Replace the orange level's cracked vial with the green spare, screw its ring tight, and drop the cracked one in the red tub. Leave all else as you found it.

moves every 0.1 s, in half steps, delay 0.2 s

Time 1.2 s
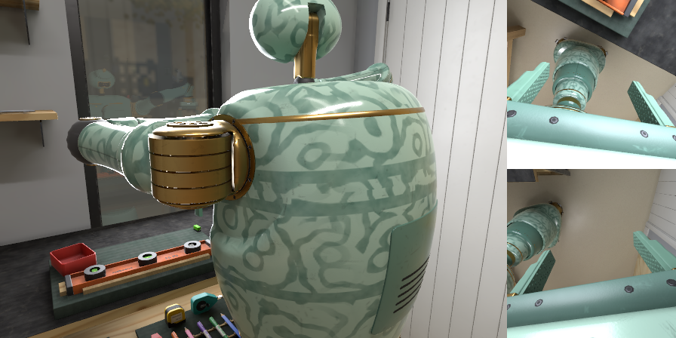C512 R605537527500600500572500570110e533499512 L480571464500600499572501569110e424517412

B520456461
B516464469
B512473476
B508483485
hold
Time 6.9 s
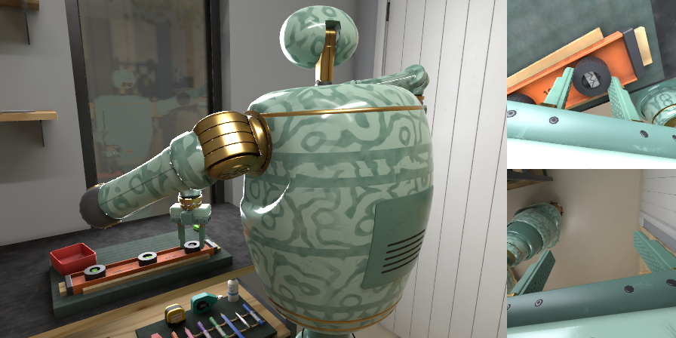C512 R638537540500600500582500557110e568499539 L456608483500600500600500497049e421552419

L500500500501390498500
L498500499501392498500
L498500499502394499500
L499500498502412499500e499498498
L501500498502432499500
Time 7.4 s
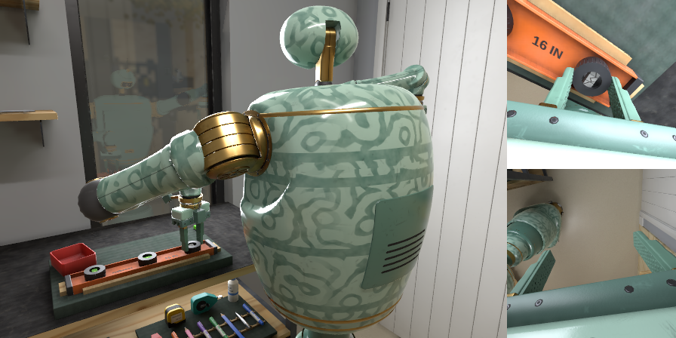C512 R638537540500600500582500557110e568499539 L456608484500600499554501584049e420549421

L499500498502454499500
L499500498502472501514
L499500498500486500500
hold
hold
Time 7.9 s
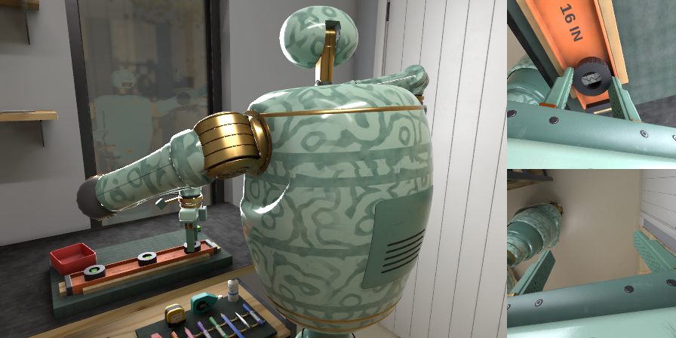C512 R638537540500600500582500557110e568499539 L456608483500600500499500600056e420548421

L502498501502508501500
L502498501502542501500
L500500500500578500500
L500500500499598502500
L501500498499606502500e505514497
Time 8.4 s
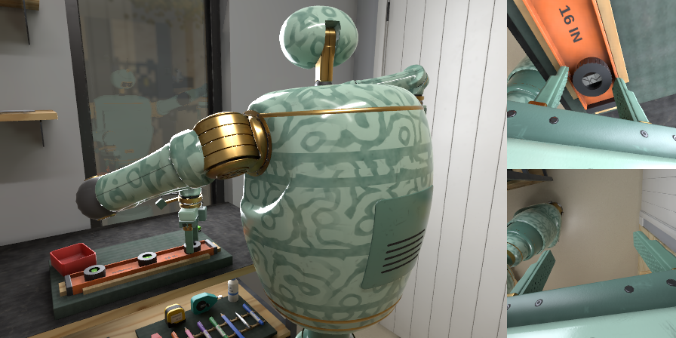C512 R638537540500600500582500557110e568499539 L456608483500600500503500600063e420549420

L501498498499608502500
L500498500500608500500
L500500500500610500500
L500500500499608502500
L500500500499608502500e507514498
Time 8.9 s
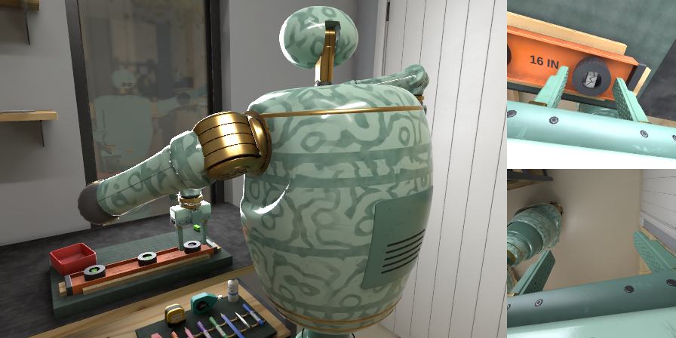C512 R638537540500600500582500557110e568499539 L456608483500600500589500546063e421551420

L501500498499608502500
L501500498500608500500
L500498500500608500500
L500500500499610502500
L500500500499610502500e507514498
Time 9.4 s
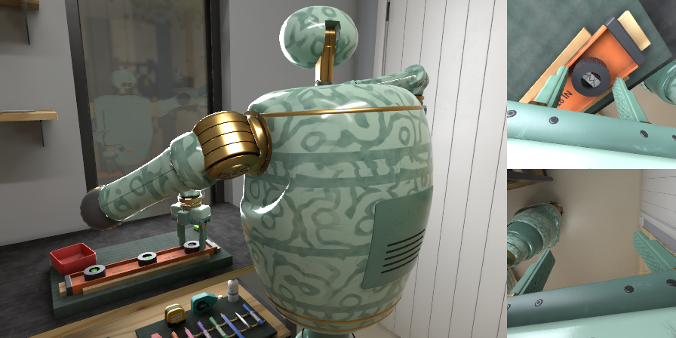C512 R638537540500600500582500557110e568499539 L456608483500600500585500448063e422554419

L500498500499608502500
L501500498500608500500
L501500498500608500500
L499500498499608502500e507514496
L500500500499610502500
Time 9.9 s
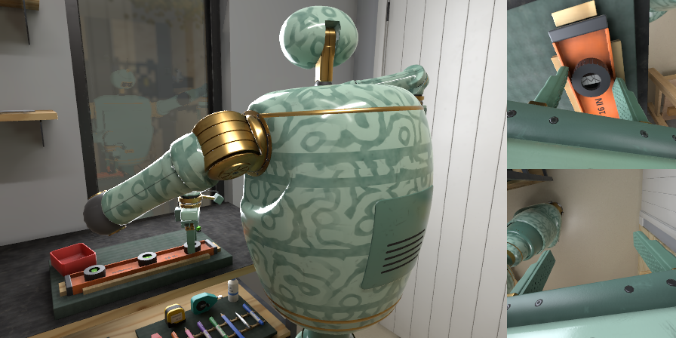C512 R638537540500600500582500557110e568499539 L456608484500600500498500400063e424557419

L500498500500610500500
L501498498500610500500
L501500498502608501500e507514496
L500500500502610501500
L500500500499608502500
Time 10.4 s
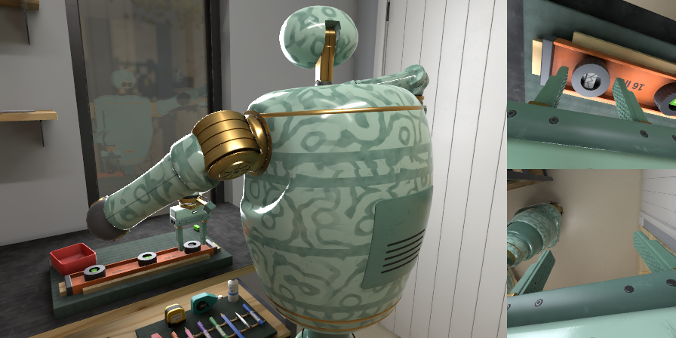C512 R638537540500600500582500557110e568499539 L456608483500600499419500442063e425559418

L500500500499608502500e511514499
L500498500500606500500
L501500498500602500500
L501500498499592502500
L501500498499558502500
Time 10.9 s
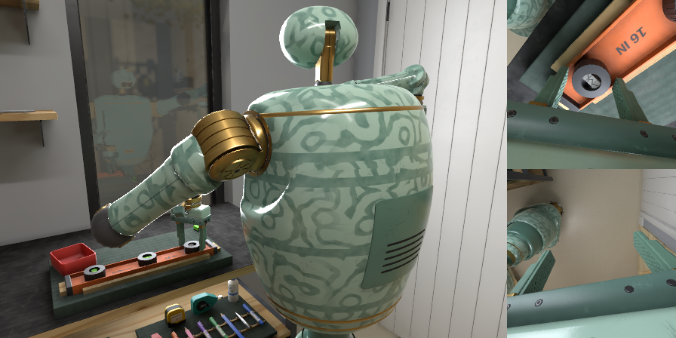C512 R638537540500600500582500557110e568499539 L456608483500600500413500549063e427563417

L500498500500518500500
hold
L500500500500500500474
hold
hold
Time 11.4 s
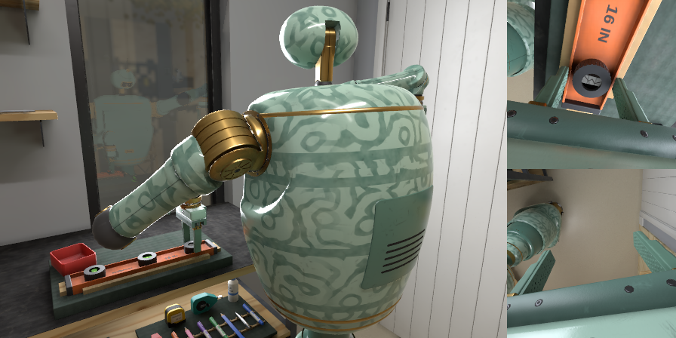C512 R638537540500600500582500557110e568499539 L456608483500600500443500582063e428564417

hold
L501500498500494500500e504506499
L502500499500464500500
L502500499501430498500
L502500501501408498500
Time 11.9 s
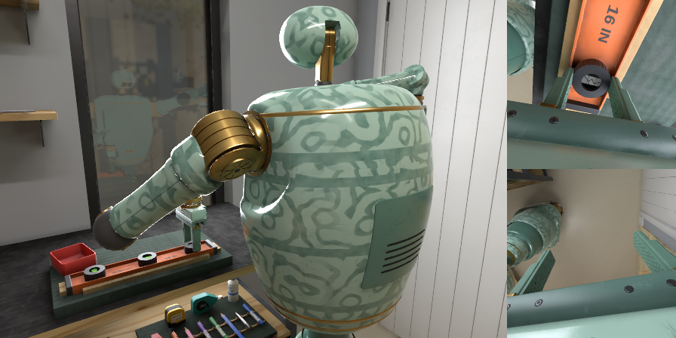C512 R638537540500600500582500557110e568499539 L456608483500600500438500579049e428564417

L500500500501396498500
L500500500501392498500e494492500
L500500500501392498500
L500500500501392498500
L500500500501392498500
